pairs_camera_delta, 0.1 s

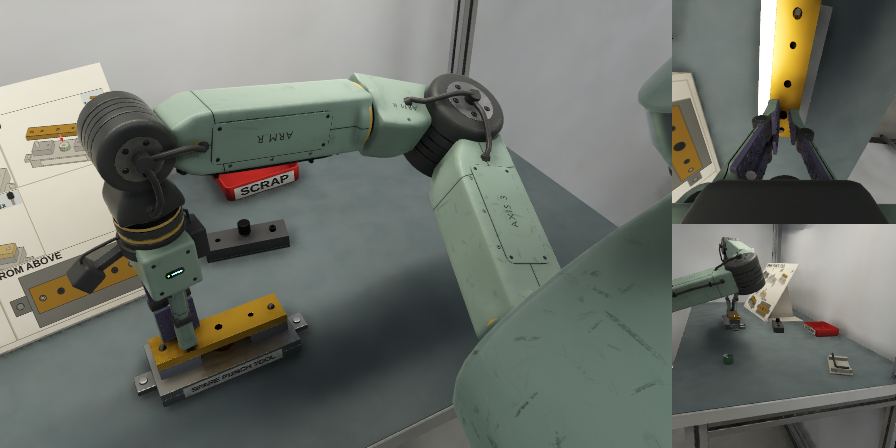R -173 117 675, 3 77 64, 56 52 -65, 11. Base. Camera 587, -2 -77 -64

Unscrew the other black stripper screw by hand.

position x=+0 y=+0 z=+0 rotation rx=+0.0 ry=+0.1 rz=+0.2 grip=+5 | base forward=+0 left=+0 turn_left=+0.0
